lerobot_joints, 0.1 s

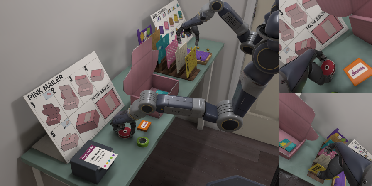R joints 49 45 -52 113 31 -99 22, 493 -236 244, 0 0 -100, 100 1 0, 74, tips 15 2 124, 24 91 125, 6 91 126, -10 41 66, -21 39 59. L joints -10 21 33 77 4 -60 -26, 563 286 15, 2 0 -100, -100 0 -2, 47, tips 15 -14 124, 24 -76 125, 7 -76 125, -9 -40 59, -21 -40 53. Torso joints 641. Base. Camera 75 1045 815, 40 -73 -56, -88 -48 -1
{"right_j1.pos": 48.9, "right_j2.pos": 45.0, "right_j3.pos": -52.1, "right_j4.pos": 112.5, "right_j5.pos": 30.8, "right_j6.pos": -98.9, "right_j7.pos": 22.2, "right_grip.pos": 77, "right_thumb_x.pos": 14.7, "right_thumb_y.pos": 1.9, "right_thumb_z.pos": 124.3, "right_index_x.pos": 23.6, "right_index_y.pos": 90.9, "right_index_z.pos": 125.3, "right_middle_x.pos": 6.5, "right_middle_y.pos": 91.0, "right_middle_z.pos": 125.6, "right_ring_x.pos": -9.6, "right_ring_y.pos": 40.6, "right_ring_z.pos": 66.3, "right_little_x.pos": -21.1, "right_little_y.pos": 39.2, "right_little_z.pos": 59.4, "left_j1.pos": -10.0, "left_j2.pos": 21.5, "left_j3.pos": 33.1, "left_j4.pos": 76.9, "left_j5.pos": 3.7, "left_j6.pos": -59.9, "left_j7.pos": -25.7, "left_grip.pos": 49, "left_thumb_x.pos": 14.8, "left_thumb_y.pos": -14.1, "left_thumb_z.pos": 124.2, "left_index_x.pos": 24.0, "left_index_y.pos": -75.9, "left_index_z.pos": 125.5, "left_middle_x.pos": 6.6, "left_middle_y.pos": -75.6, "left_middle_z.pos": 125.3, "left_ring_x.pos": -9.4, "left_ring_y.pos": -39.8, "left_ring_z.pos": 59.0, "left_little_x.pos": -21.2, "left_little_y.pos": -40.0, "left_little_z.pos": 53.4, "t1.pos": 641.0, "forward.pos": 0.0, "left.pos": 0.0, "turn_left.pos": 0.0}

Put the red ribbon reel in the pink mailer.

{"right_j1.pos": 48.9, "right_j2.pos": 45.0, "right_j3.pos": -52.1, "right_j4.pos": 112.5, "right_j5.pos": 30.8, "right_j6.pos": -98.9, "right_j7.pos": 22.2, "right_grip.pos": 77, "right_thumb_x.pos": 14.8, "right_thumb_y.pos": 2.0, "right_thumb_z.pos": 124.3, "right_index_x.pos": 23.6, "right_index_y.pos": 91.0, "right_index_z.pos": 125.3, "right_middle_x.pos": 6.4, "right_middle_y.pos": 92.0, "right_middle_z.pos": 125.7, "right_ring_x.pos": -9.6, "right_ring_y.pos": 40.6, "right_ring_z.pos": 66.4, "right_little_x.pos": -20.9, "right_little_y.pos": 39.1, "right_little_z.pos": 59.4, "left_j1.pos": -10.0, "left_j2.pos": 21.6, "left_j3.pos": 33.0, "left_j4.pos": 78.0, "left_j5.pos": 3.6, "left_j6.pos": -61.1, "left_j7.pos": -25.5, "left_grip.pos": 33, "left_thumb_x.pos": 16.2, "left_thumb_y.pos": -35.2, "left_thumb_z.pos": 120.5, "left_index_x.pos": 23.1, "left_index_y.pos": -64.1, "left_index_z.pos": 123.6, "left_middle_x.pos": 6.5, "left_middle_y.pos": -64.7, "left_middle_z.pos": 122.5, "left_ring_x.pos": -9.4, "left_ring_y.pos": -39.8, "left_ring_z.pos": 57.6, "left_little_x.pos": -21.1, "left_little_y.pos": -40.6, "left_little_z.pos": 52.5, "t1.pos": 641.0, "forward.pos": 0.0, "left.pos": -0.1, "turn_left.pos": 0.0}
